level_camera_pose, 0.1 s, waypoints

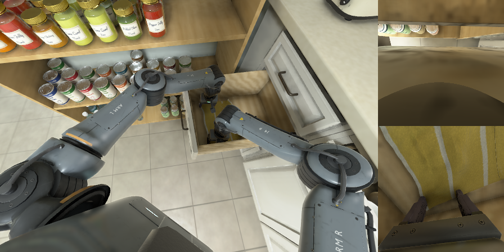R 154 719 182, 0 100 -9, 100 0 -1, 72. L 115 718 422, 1 99 12, 100 0 -2, 72. Base. Head 31 69. Camera 1184, 0 93 36, 100 0 0
R538680295500600491600500499072 L529680356501599512600500498072 B500500500 E500500

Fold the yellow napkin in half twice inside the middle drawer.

R538681295500600492600500499072 L529680356501599512600499498072 B500501500
